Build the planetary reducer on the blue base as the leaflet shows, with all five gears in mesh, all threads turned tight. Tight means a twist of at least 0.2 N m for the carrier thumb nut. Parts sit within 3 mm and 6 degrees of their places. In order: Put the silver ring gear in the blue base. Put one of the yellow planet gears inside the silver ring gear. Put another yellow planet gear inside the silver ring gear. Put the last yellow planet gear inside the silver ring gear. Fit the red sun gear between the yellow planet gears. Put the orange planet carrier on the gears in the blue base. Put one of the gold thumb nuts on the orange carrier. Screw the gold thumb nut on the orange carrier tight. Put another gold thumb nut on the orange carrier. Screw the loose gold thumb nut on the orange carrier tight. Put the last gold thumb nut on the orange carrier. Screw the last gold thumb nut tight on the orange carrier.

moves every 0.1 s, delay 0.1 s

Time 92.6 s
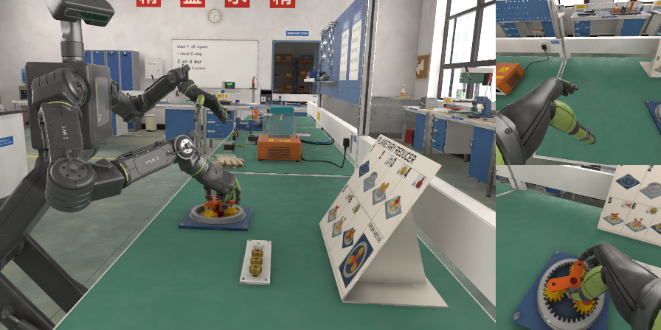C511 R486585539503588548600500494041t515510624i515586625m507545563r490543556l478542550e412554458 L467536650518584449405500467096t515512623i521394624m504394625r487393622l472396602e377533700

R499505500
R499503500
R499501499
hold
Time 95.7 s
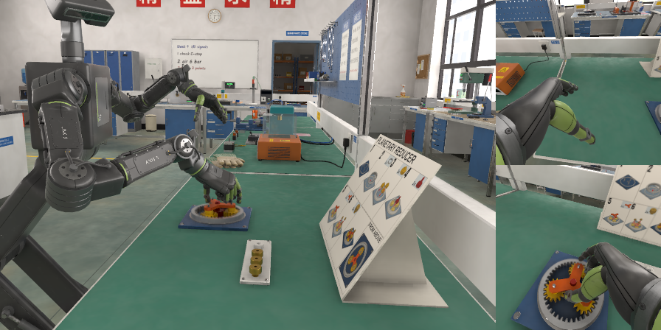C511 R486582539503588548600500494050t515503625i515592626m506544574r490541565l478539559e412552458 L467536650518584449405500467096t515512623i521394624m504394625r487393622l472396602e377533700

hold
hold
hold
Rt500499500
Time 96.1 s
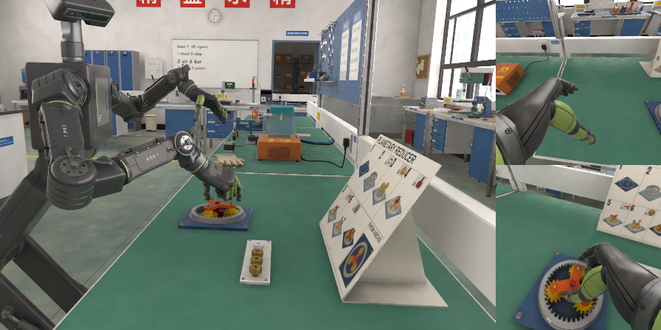C511 R486582539503588548600500494050t515503625i515592626m506544574r490540566l479539560e413552457 L467536650518584449405500467096t515512623i521394624m504394625r487393622l472396602e377533700

Rt500496500i502504500m500501511
Rt500491500i505508500m499510532
Rt500488499i506511499m499539547
Rt500490498i506507500m501559538
Ri504506499m501545519
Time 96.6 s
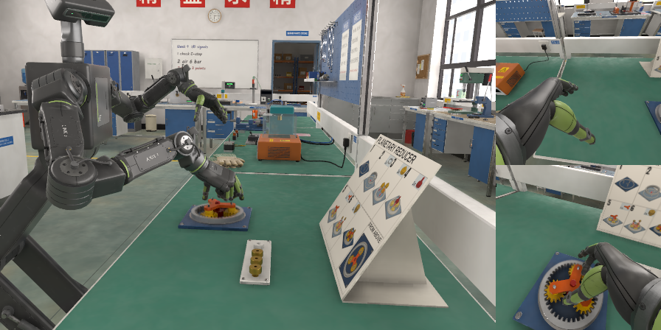C511 R486582539503588548600500494076t515492624i520601625m504565617r490540566l479539560e413552457 L467536650518584449405500467096t515512623i521394624m504394625r487393622l472396602e377533700

Rt500497499m502525502
Rm501511499
hold
hold
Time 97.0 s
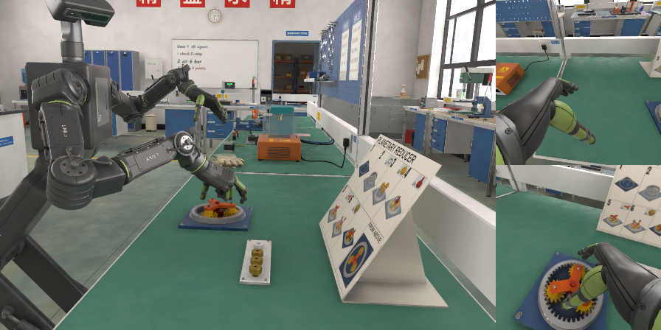C511 R486582539503588548600500494096t515488623i523606624m506604625r490540566l479539560e413552457 L467536650518584449405500467096t515512623i521394624m504394625r487393622l472396602e377533700

hold
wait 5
R500496496t500507502i500499500m500498500
R502493492499500500500t500513503i500496501m500496501r500500498l500500499
R505489483497501501500t500515501i500490501m500489500r499500500l500499500
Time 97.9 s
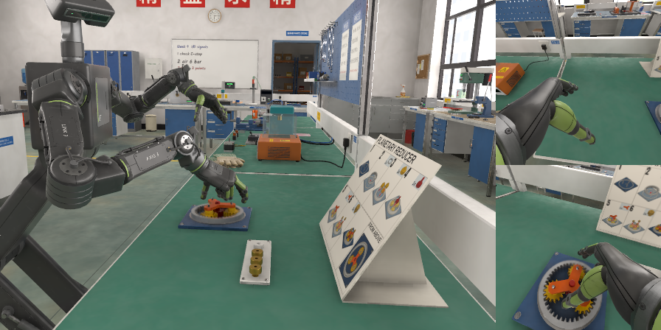C511 R487581537503588548600500494096t515493624i523604625m507604625r490540566l479539560e413551456 L467536650518584449405500467096t515512623i521394624m504394625r487393622l472396602e377533700

R507488472494502501500t500512500i500486501m500488500r500500501l500499500
R510489463492502500500t500507499i500488500m500489500r500500501l500500501
R512492459492502500500t500510500i500490500m500488500
R512495458492502501500t500513500i500490500m500488500
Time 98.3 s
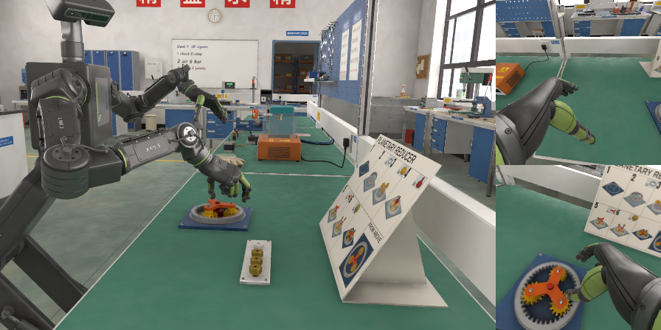C511 R491577525503592539600500491070t515506624i523590626m507592625r490540566l479539560e413545453 L467536650518584449405500467096t515512623i521394624m504394625r487393622l472396602e377533700

R512498457491502501500t500512500i500489500m500488500
R512499457491503501500t500510500i500489500m500488500
R512498457491503501500t500500499i500499500m500499500l500500499
R512499458491502501500t501507499i500497499m500496499r500500498l500500498
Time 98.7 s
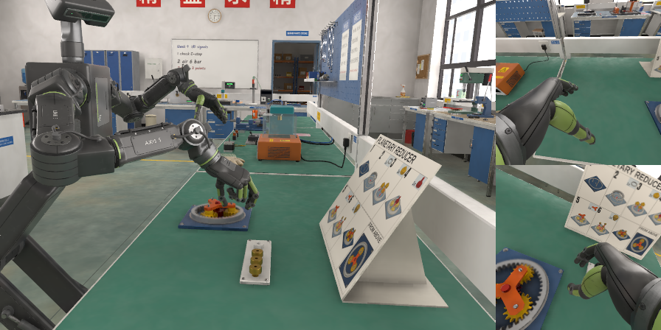C511 R497577506503596527599500487042t515519625i523577626m506576626r490540566l479539560e411538448 L467536650518584449405500467096t515512623i521394624m504394625r487393622l472396602e377533700

R512501458492502501500t500499500r500500499l500500499
R512503458492503501500t500506499i500493499m500494499r500500499
R512503458491503501500t499500500i500496500m500497500r500500501l501500501
R512504460491502502500t500504499i500499500m500499500
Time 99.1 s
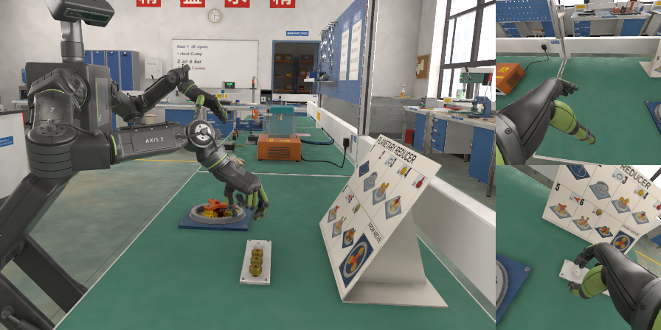C511 R503578487502599515599500484036t515522624i523573625m506573625r490540565l478539559e410534446 L467535650518584449405500467096t515512623i521394624m504394625r487393622l472396602e377533700

R511504463492502501500t501510499i500497500m500497500r500501498l500501498
R509503469494502501500t500501500i500500501m500499500r500501500l500501500
R507503474495502501500t500506500i500496500m500496500r500500498l500500499
R505502481496501500500t499493501i500501500m500501500r500500502l500500501
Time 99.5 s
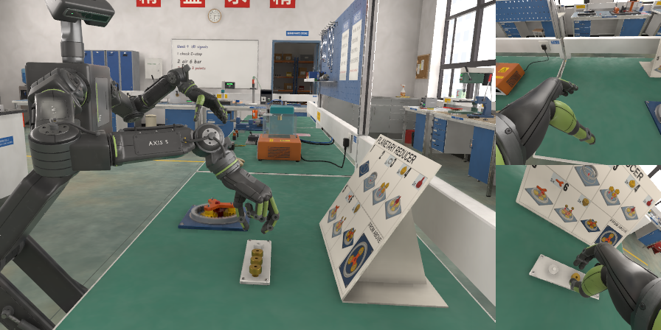C511 R508580472500600505598501481029t515527623i523572625m506571625r490541565l479540558e411533447 L467535650518584449405500467096t515512623i521394624m504394625r487393622l472396602e377533700

R503500487496501500500m500502501l500499501
R501499492
R500500497
hold
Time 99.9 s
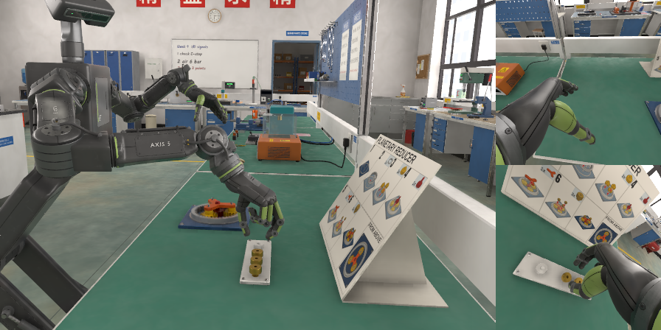C511 R510581466500600500598500480035t515522624i523572625m506573626r490541566l478539560e412533447 L467535650518584449405500467096t515512623i521394624m504394625r487393622l472396602e377533700

R499500501
R499500501
hold
R499500500
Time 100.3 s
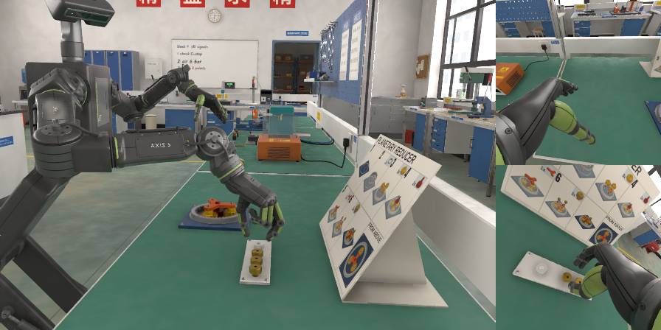C511 R510581466500600500598500480036t514522624i523572625m506573626r490541566l478539560e413534447 L467535650518584449405500467096t515512623i521394624m504394625r487393622l472396602e377533700

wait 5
R499498501
hold
hold
hold
R498502500
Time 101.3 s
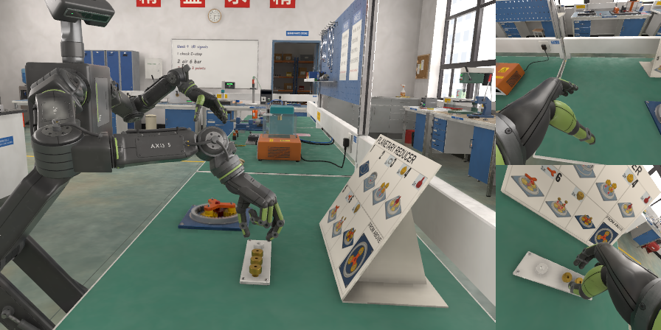C511 R510581467500600500598500480036t514522624i523572625m506573626r490541566l478539560e413534447 L467535650518584449405500467096t515512623i521394624m504394625r487393622l472396602e377533700

R498506501
R498512501
R499515501
R499516500
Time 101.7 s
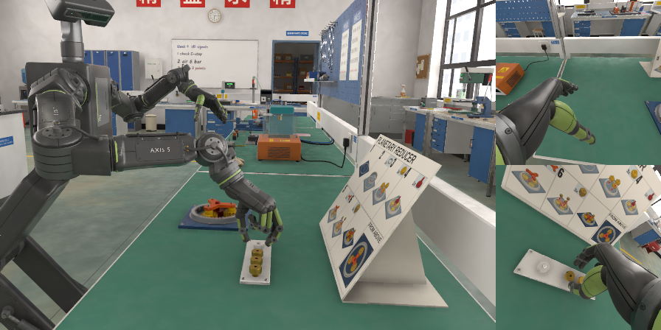C511 R509585467500600500598500480036t514522624i523572625m506573626r490541566l478539560e412535447 L467535650518584449405500467096t515512623i521394624m504394625r487393622l472396602e377533700

R499515500
R499510500
R499505500
hold
